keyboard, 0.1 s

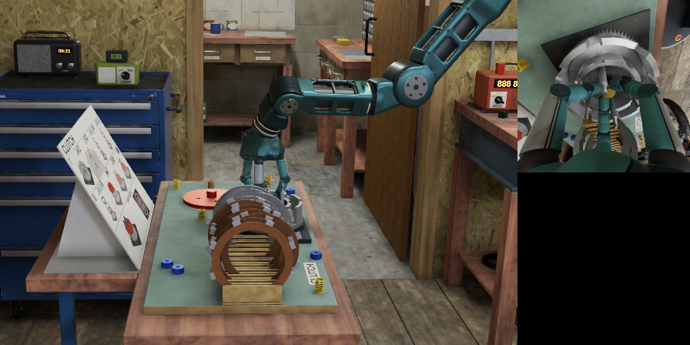R 20 513 1584, 5 100 -6, 76 -8 -65, 18, tips 0 -13 149, 17 10 152, -17 10 152. Base. Camera 597, 0 27 96, 100 -2 0

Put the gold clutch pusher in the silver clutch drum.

> f1 w1 x15
